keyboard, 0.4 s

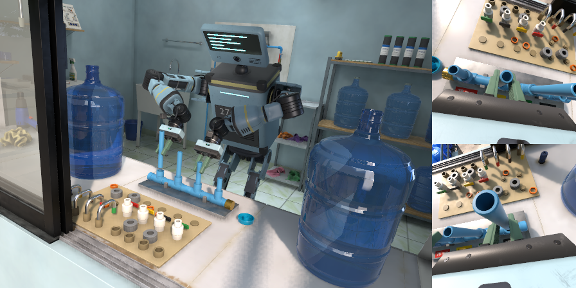R -198 441 1260, -34 74 -58, -87 0 50, 20. L -25 468 1158, -33 75 -57, -87 -1 49, 20. Base. Camera 608, 3 29 96, 100 -10 0

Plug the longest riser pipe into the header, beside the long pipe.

R> f22 x20 L> x20
